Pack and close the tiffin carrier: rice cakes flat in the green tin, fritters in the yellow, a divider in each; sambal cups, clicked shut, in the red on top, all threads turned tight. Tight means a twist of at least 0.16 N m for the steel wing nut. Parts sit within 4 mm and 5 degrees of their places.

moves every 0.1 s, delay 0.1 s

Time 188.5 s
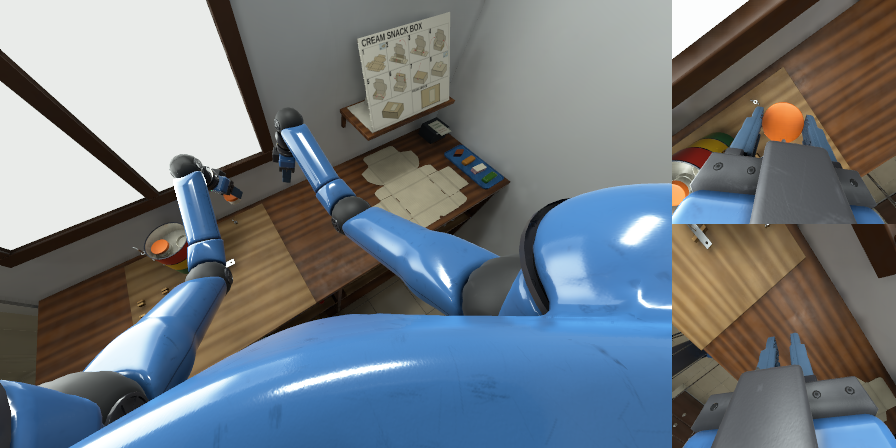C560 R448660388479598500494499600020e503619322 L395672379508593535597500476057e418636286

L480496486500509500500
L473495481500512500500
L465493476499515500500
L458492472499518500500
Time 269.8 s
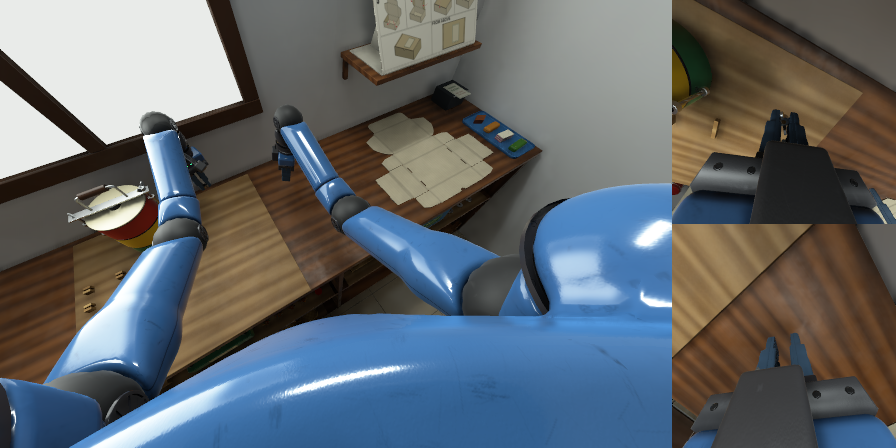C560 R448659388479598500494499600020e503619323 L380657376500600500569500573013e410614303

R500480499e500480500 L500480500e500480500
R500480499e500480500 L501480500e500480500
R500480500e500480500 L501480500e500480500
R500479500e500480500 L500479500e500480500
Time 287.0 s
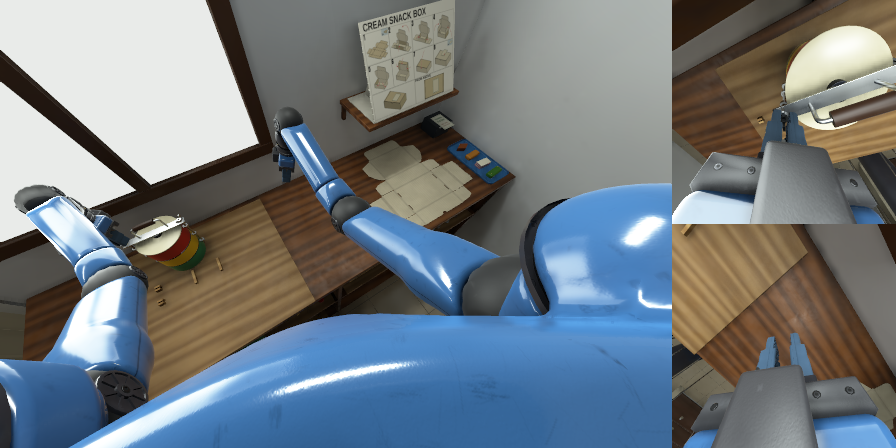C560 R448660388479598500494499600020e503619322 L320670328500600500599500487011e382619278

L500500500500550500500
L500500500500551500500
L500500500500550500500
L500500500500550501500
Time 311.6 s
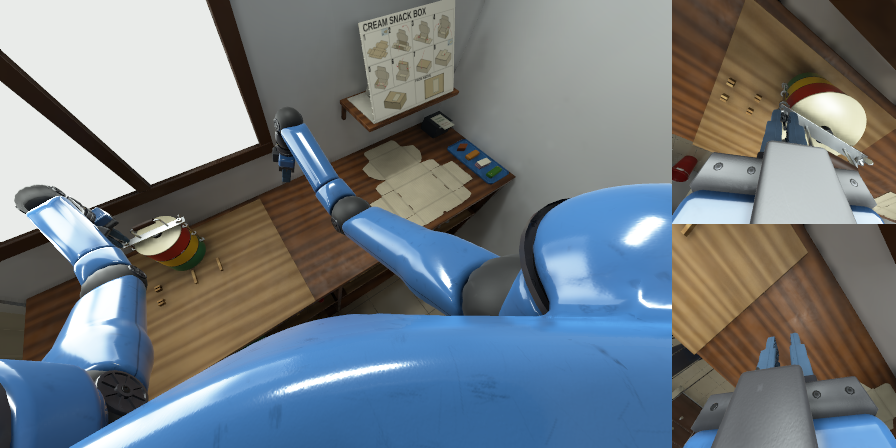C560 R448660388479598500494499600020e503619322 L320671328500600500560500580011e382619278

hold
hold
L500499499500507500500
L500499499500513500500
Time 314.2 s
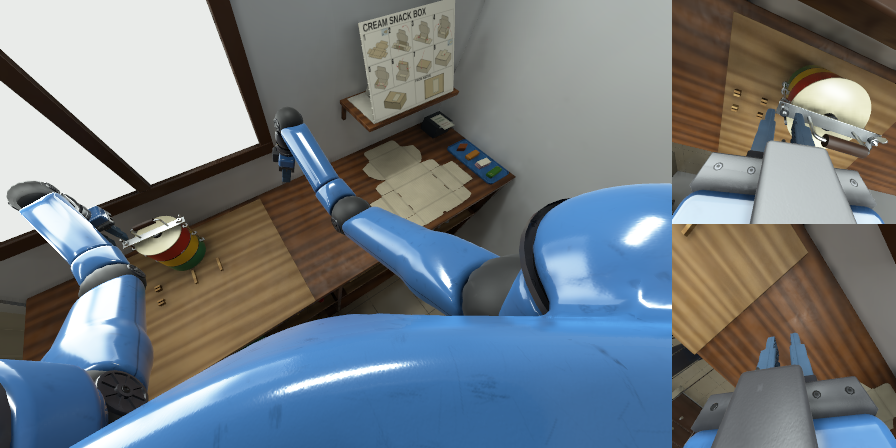C560 R448660388479598500494499600020e503619322 L319665328499600500575501566026e382619278

L500473500503500504500
L501470499505500505500
L508476493506500507500
L516485487506500508500
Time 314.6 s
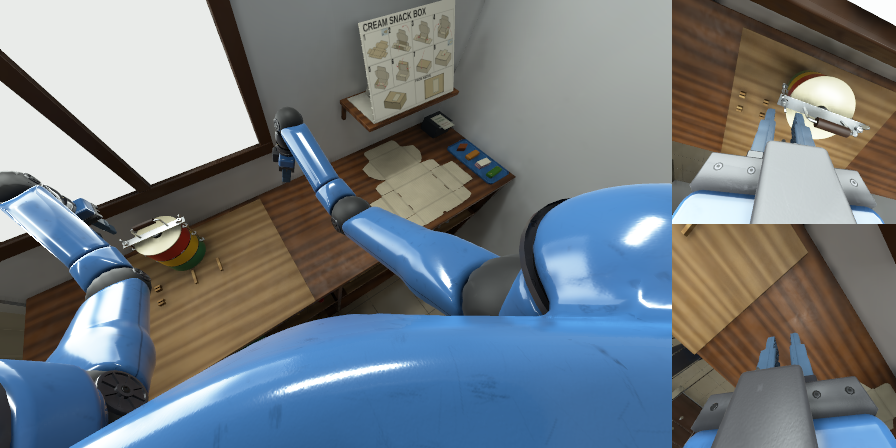C560 R448660388479598500494499600020e503619322 L321653327490599507575502566026e385624276

L525497480506500508500
L531506475507500508534
L532512474507500508500
L528513477505500506500
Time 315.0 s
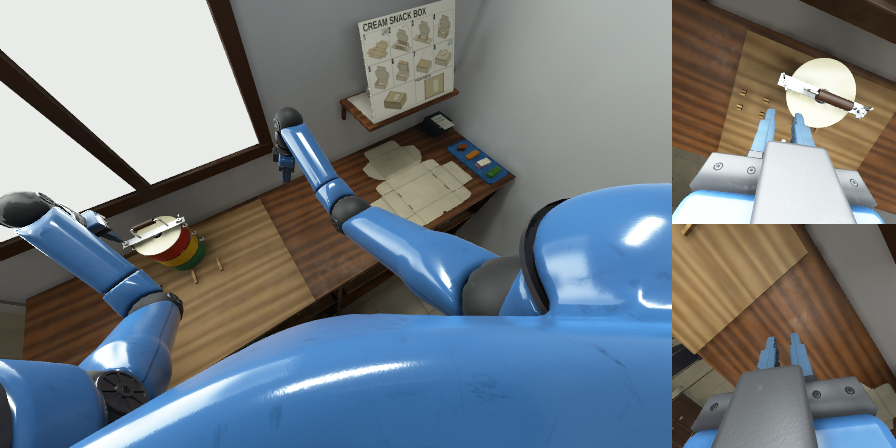C560 R448660388479598500494499600020e503619322 L333654317478596518574505567026e399640265

L520510484503500504500
L512507490502500503500
L506504495
hold
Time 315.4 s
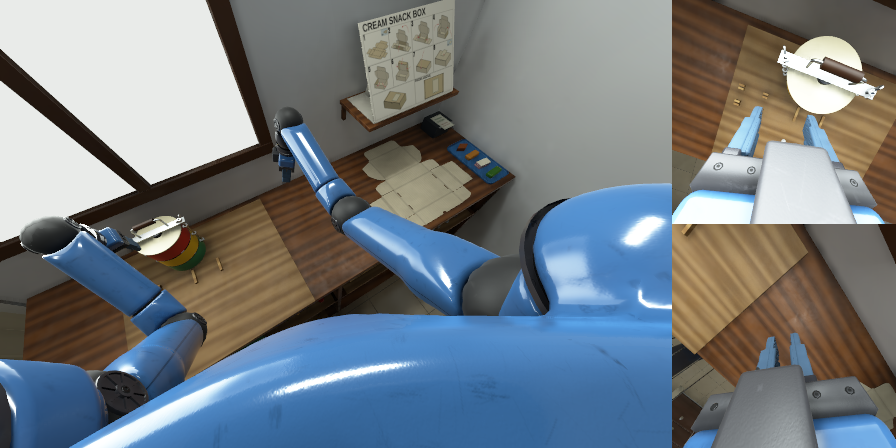C560 R448660388479598500494499600020e503619323 L339657312473594521574506567060e407646258

hold
hold
hold
hold
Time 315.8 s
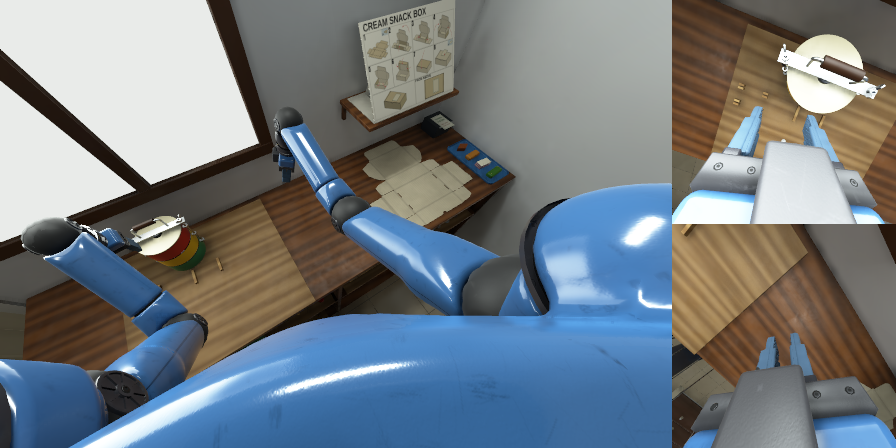C560 R448660388479598500494499600020e503619322 L339658312473594521574506567060e407646258

hold
hold
hold
hold
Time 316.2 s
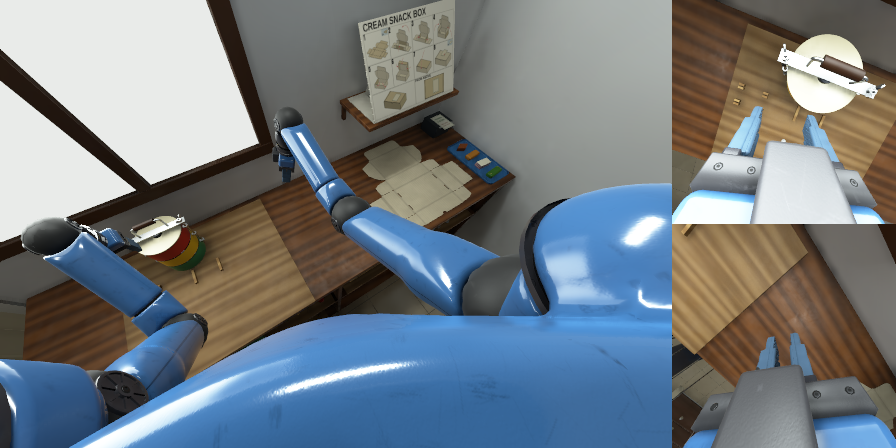C560 R448660388479598500494499600020e503619322 L339658312473594521574506567060e407646258

hold
hold
hold
hold
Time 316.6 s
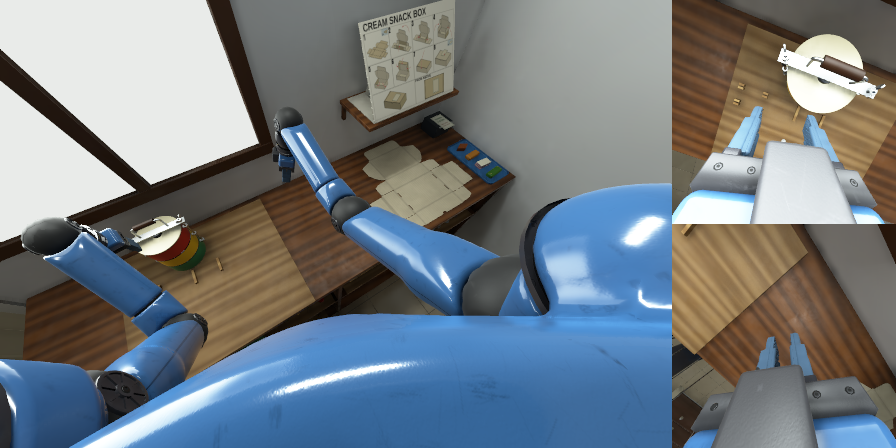C560 R448660388479598500494499600020e503619322 L339658312473594521574506567060e407646258

done
